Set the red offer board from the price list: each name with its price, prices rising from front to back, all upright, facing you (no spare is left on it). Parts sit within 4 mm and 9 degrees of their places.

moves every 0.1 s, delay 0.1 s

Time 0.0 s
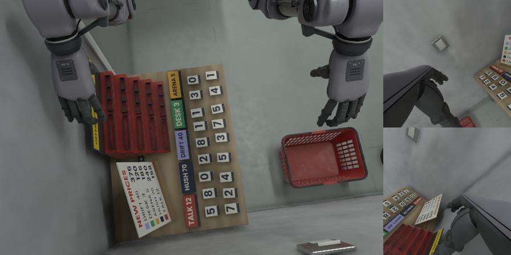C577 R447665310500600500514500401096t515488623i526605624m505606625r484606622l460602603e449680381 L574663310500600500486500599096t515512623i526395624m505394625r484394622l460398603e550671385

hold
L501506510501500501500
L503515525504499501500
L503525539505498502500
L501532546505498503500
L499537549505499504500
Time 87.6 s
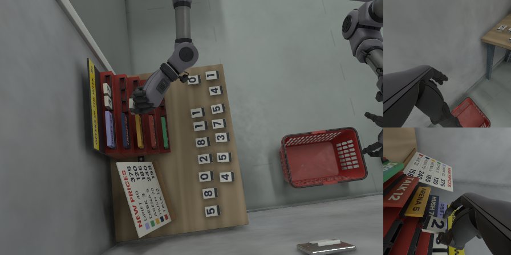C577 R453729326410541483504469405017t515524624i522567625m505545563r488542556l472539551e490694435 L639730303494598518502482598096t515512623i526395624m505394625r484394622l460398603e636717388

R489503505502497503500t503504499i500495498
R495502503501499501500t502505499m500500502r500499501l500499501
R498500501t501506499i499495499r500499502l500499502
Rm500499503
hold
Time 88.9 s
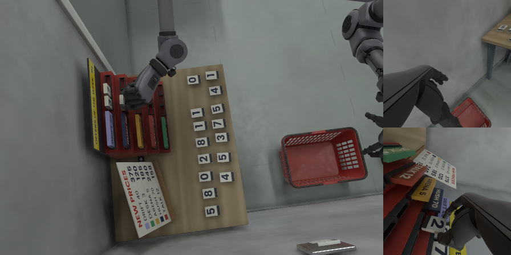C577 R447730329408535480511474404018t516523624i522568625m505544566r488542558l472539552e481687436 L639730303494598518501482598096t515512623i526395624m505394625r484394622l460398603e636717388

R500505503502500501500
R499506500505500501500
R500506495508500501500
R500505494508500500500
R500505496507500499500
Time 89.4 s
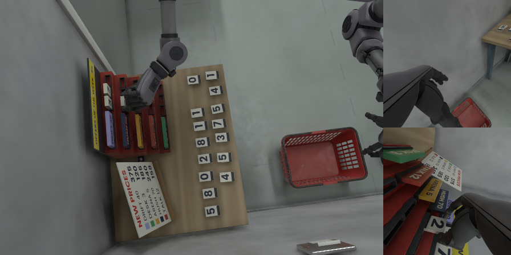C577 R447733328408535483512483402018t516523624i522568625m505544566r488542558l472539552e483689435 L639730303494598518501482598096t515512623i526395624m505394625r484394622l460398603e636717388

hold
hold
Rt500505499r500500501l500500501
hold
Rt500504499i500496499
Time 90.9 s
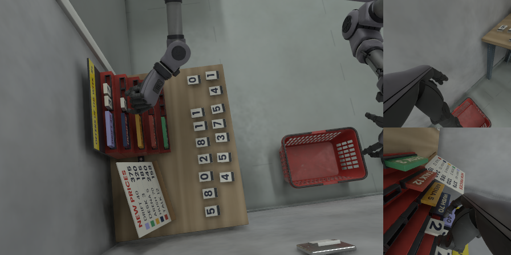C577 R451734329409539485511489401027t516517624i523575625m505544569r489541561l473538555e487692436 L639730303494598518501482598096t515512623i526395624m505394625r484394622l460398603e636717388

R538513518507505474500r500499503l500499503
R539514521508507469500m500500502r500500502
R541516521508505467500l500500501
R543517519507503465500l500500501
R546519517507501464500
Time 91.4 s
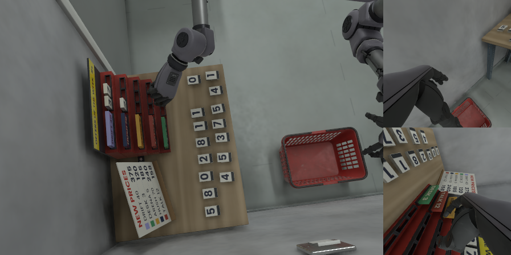C577 R473743339439580499500499400028t515516624i523576625m505544574r489540566l473538559e504695443 L639730303494598518501482598096t515512623i526395624m505394625r484394622l460398603e636717388

R546519513506500465500
R547522512505499464500
R545525512504500464500
R541529512503501464500
R536533512502503464500
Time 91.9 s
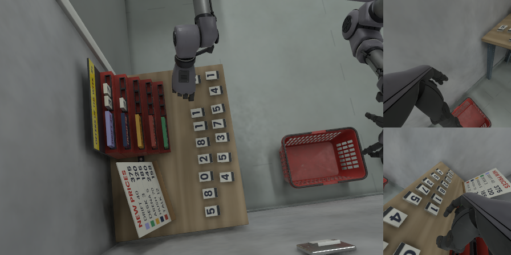C577 R499755347498600508503508400028t515516624i523576625m505544574r489540566l473537560e502691446 L639730303494598518501482598096t515512623i526395624m505394625r484394622l460398603e636717388

R532533511501504467500
R526529510499504472500
R520521507498504480500
R513513504498503487500
R507507502499501493500
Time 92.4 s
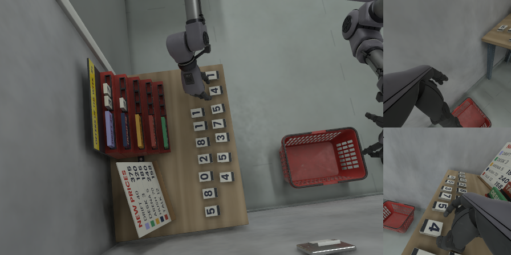C577 R516769352546589507501507400028t515516624i523576625m505544574r489540566l473537560e497689446 L639730303494598518501482598096t515512623i526395624m505394625r484394622l460398603e636717388

R503504501499500497500
hold
hold
hold
R499507500501501499500t500503500i500497500
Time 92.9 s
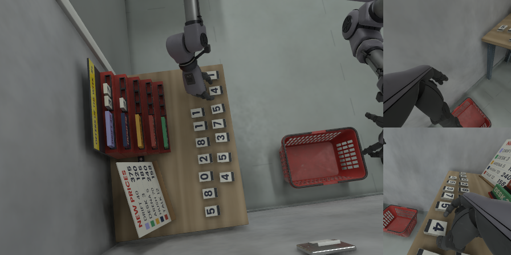C577 R518770352550587505502505400028t515516624i523576625m505544574r489540566l473537560e497689446 L639730303494598518501482598096t515512623i526395624m505394625r484394622l460398603e636717388

R499513500t500505500i500496500
R500510500i500496500
R500505500t500504500i500496500
Rt500504500i500496500
Ri500496500
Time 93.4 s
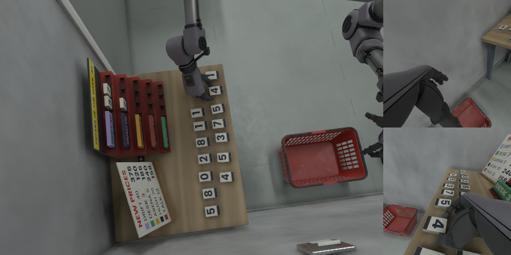C577 R518774352550586506501506400021t516521624i523571625m505544574r489540566l473537560e499691444 L639730303494598518501482598096t515512623i526395624m505394625r484394622l460398603e636717388

Rt499504500i500496500
R500500500t499505500i500496500
R501493500t499503499i500498499
R498485499500500502500t500508498i500494498m500500498r500500499l500500498
R486478497503499510500t501509498i499492498m500500497r500500497
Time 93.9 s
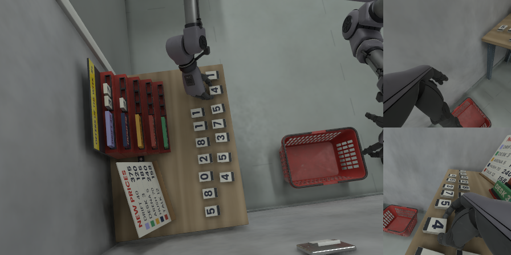C577 R518772352550586506501506400018t515523624i522568625m505544574r489540566l473537560e498691445 L639730303494598518501482598096t515512623i526395624m505394625r484394622l460398603e636717388

R473473495507499520500t501505499i500495499m500500497l500500497
R466466490505499529500m500500497r500500497
R463461486501499536500t501506499i499493498m500500497r500500497l500500498
R461462486498501539500t501508499i499492498m500500497l500500498
R458466488496503539500t502510499i499491498m500500497r500500497l500500498
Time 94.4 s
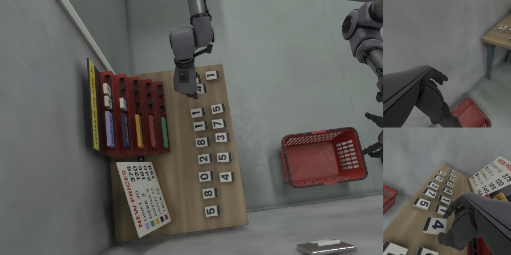C577 R501756348506599511498511401018t515523624i522567625m505544569r489540561l473537556e497689446 L639730303494598518501482598096t515512623i526395624m505394625r484394622l460398603e636717388

R453470491495504539500t502511498i499490498m500500497l500500498
R449475493495505538500t502512497i499489497m500500497r500501497l500501498
R450478492493504538500m500500497l500501498
R452480491492502538500t502513497i499486496r500501498l500501498
R457484492491497537500m500501498r500501499
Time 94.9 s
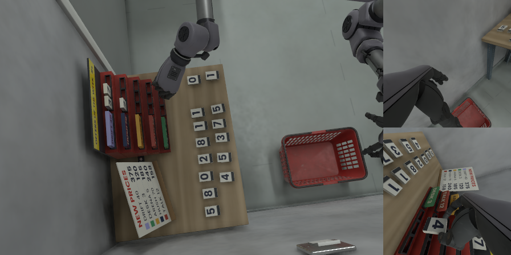C577 R473741342442582502488494401017t515524624i522567625m505544564r488541557l473538553e507694445 L639730303494598518501482598096t515512623i526395624m505394625r484394622l460398603e636717388

R460487492491493537500
R462491496491492533500r500501499l500501499
R465493500492492527500t503511498i499489497r500501499
R471493503494494520500t502507499i499493498l500501499
R480492503495497513500t502509499i499491498l500501500
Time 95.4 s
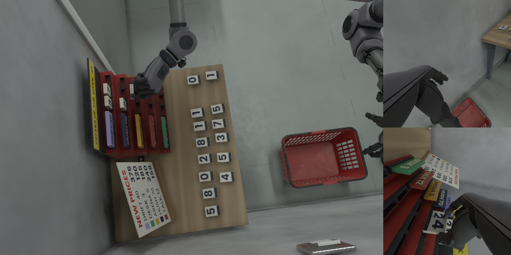C577 R452733339408537484508476403017t515524624i522567625m505545563r488543556l472539551e487686443 L639730303494598518501482598096t515512623i526395624m505394625r484394622l460398603e636717388

R489495502497499507500t501508499i499492499
R495498502499500503500t501507499i499494499m500500501r500500501l500500501
R498499501m500500502r500499502l500499501
Rl500499502
Rm500500502r500499502
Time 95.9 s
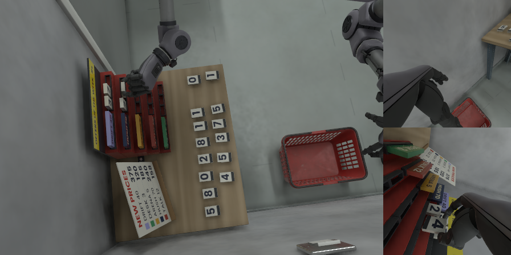C577 R447731340406528481511473404018t516523625i522567626m505545564r488542557l472540552e481681441 L639730303494598518501482598096t515512623i526395624m505394625r484394622l460398603e636717388

hold
R500500500499500501500
R502500500497500507500
R503501499496501513500
R503504499498501510500
R501505499
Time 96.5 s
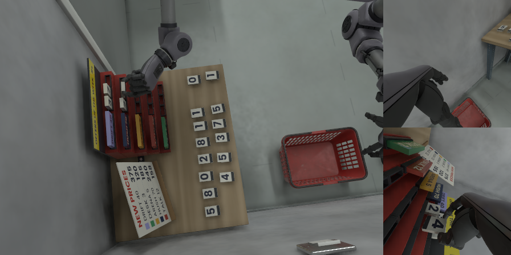C577 R448730340403517481514471405018t516523625i522567626m505545566r488542558l472539553e484685441 L639730303494598518501482598096t515512623i526395624m505394625r484394622l460398603e636717388

R499505501
R499505502
R499505500504499498500
R498504497508499496500
R497502496508500494500
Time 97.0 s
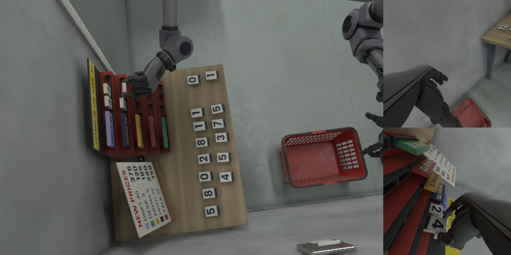C577 R448733340403515481514473405018t516523625i522567626m505545566r488542558l472539553e486687440 L639730303494598518501482598096t515512623i526395624m505394625r484394622l460398603e636717388

R497501496506500493500
R497501498505500493500
R497501498504500493500
R498501499
hold
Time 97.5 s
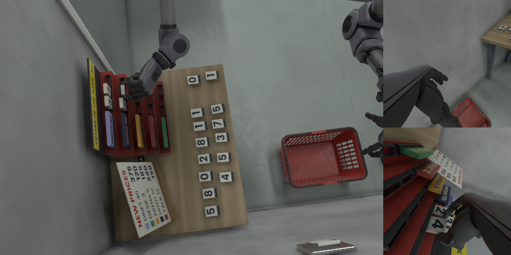C577 R446734338406529483512483402018t516523625i522567626m505545566r488542558l472539553e482684440 L639730303494598518501482598096t515512623i526395624m505394625r484394622l460398603e636717388

hold
hold
Rt502506499i499493498
Rt501504499i499496499
Rt500501500i500499500
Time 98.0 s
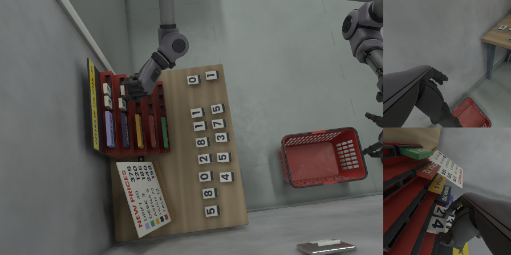C577 R446735338406530483512483402018t516523625i522567626m505545566r488542558l472539553e482684440 L639730303494598518501482598096t515512623i526395624m505394625r484394622l460398603e636717388

R500501500t500499500i500501500
hold
Rt500499500i500501500
R502499500t500499500i500501500
R504498501t500496500i500505500
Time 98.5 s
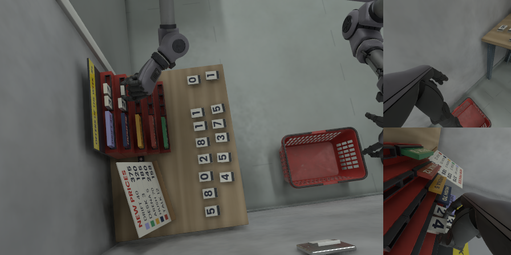C577 R446735338406530483512483402020t515522625i522569626m505545566r488542558l472539553e482684440 L639730303494598518501482598096t515512623i526395624m505394625r484394622l460398603e636717388

R509497501t500494500i501508500m500499504r500499503l500499503
R514498502502500497500t500495500i501506500m500499505r500499505l500499504
R519504504507500488500t500498500m500500506r500499505l500499504
R521510506510501479500m500500505r500499504l500499503
R524511507510503470500r500500503l500499502
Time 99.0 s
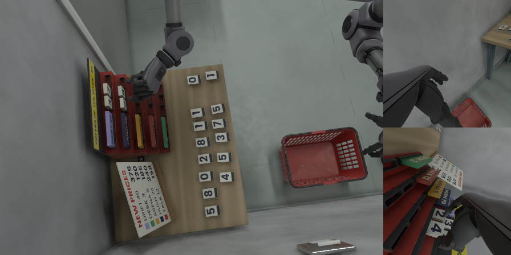C577 R453736340410542486510488401029t515516625i523576626m505544571r489540563l473538557e486684444 L639730303494598518501482598096t515512623i526395624m505394625r484394622l460398603e636717388

R526511507509505466500r500500502l500500502
R529514507509505464500l500500501
R531519507509503464500
R533525507509500463500
R533528507508497464500
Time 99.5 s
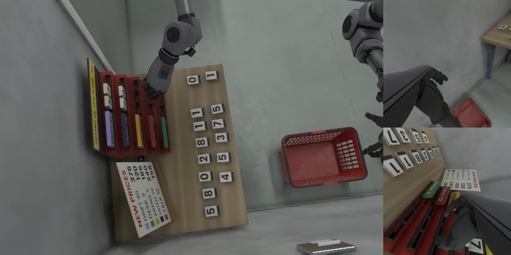C577 R468744344445584501501501400029t515516625i523576626m505544574r489540566l473538559e484681445 L639730303494598518501482598096t515512623i526395624m505394625r484394622l460398603e636717388

R532530510507496463500
R530530514504498464500
R524528518501501466500
R520526521500503468500
R516524524499506472500
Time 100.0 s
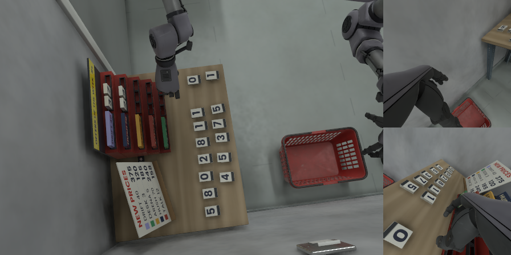C577 R486760351506599509510508401029t515516625i523576626m505544574r489540566l473538559e471671441 L639730303494598518501482598096t515512623i526395624m505394625r484394622l460398603e636717388

R514521525498509476500
R513517523499509482500
R510510516500506490500
R507506509501503495500
R504503504500501497500
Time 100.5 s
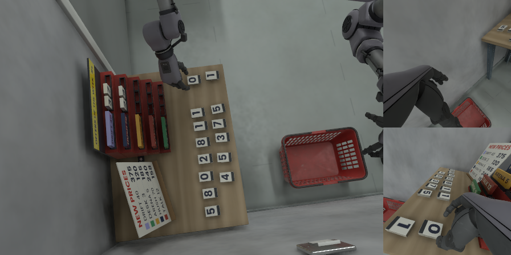C577 R496770362544590504500504400029t515516625i523576626m505544574r489540566l473538559e471668442 L639730303494598518501482598096t515512623i526395624m505394625r484394622l460398603e636717388

hold
R500500500
hold
hold
R500506500501500500500t500502500i500497500
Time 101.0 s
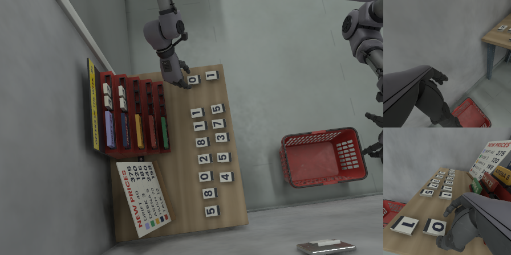C577 R497770363545589503499504400029t515516625i523576626m505544574r489540566l473538559e470668442 L639730303494598518501482598096t515512623i526395624m505394625r484394622l460398603e636717388

R500512500t500505500i500494500
R501511500t500505500
Rt500505500i500494500
R499502501t499505500i499494500
Rt499505500i499494500
